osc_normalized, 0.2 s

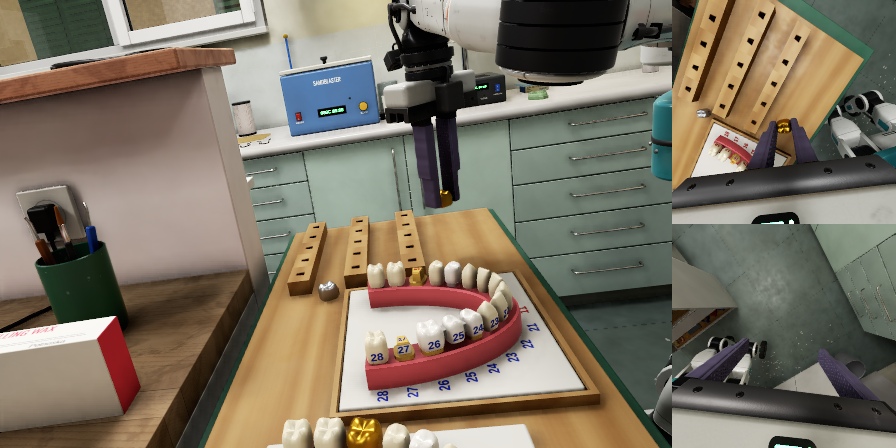R 407 -374 261, 0 0 -100, 0 -100 0, 128. L 314 386 111, 0 -1 -100, -17 -98 1, 26. Base. Camera -113 957 322, 72 -62 -31, -68 -72 -16

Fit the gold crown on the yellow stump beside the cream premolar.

[0.000, 0.000, 0.000, 0.000, 0.000, 0.000, -1.00, -0.127, 0.306, 0.001, -0.002, 0.003, 0.415, 0.79, 0.000, 0.000, 0.000]
